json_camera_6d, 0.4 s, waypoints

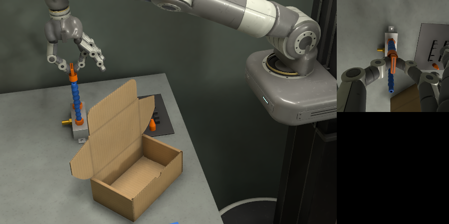R -306 -144 1603, 6 79 60, 98 -17 13, 3, tips 0 -14 175, 30 99 175, 0 12 177, -30 94 176. Base. Camera 1040, -2 -80 -60
{"arm": {"position": [-0.306, -0.144, 1.603], "rotation": [-0.207, -0.582, 0.786, 0.976, -0.175, 0.128], "gripper": 0.003, "thumb": [0.000, -0.014, 0.175], "index": [0.030, 0.099, 0.175], "middle": [0.000, 0.012, 0.177], "ring": [-0.030, 0.094, 0.176]}, "base": [0.000, 0.000, 0.000]}

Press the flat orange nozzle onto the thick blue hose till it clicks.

{"arm": {"position": [-0.305, -0.133, 1.612], "rotation": [-0.208, -0.582, 0.786, 0.976, -0.181, 0.124], "gripper": 0.000, "thumb": [0.000, 0.009, 0.164], "index": [0.030, 0.098, 0.175], "middle": [0.000, -0.023, 0.157], "ring": [-0.030, 0.094, 0.176]}, "base": [0.000, 0.000, 0.000]}
